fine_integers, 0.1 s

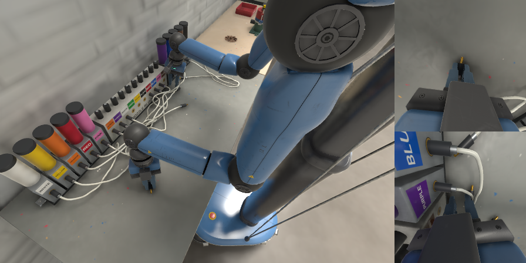R 553 -189 886, 12 4 -99, -95 -28 -13, 23. L 335 307 855, -19 21 -96, 75 67 0, 14. Base. Camera 98 460 1507, 25 -55 -80, -88 -47 5
55269,-18920,88590,-24317,18153,-1173,2327,33505,30745,85546,-11760,-26248,-1677,1424,0,0,0

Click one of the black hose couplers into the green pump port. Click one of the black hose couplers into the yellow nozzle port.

54839,-18796,88182,-24171,18305,-1027,2429,33497,30709,85869,-11958,-26237,-1704,11,3,2,2
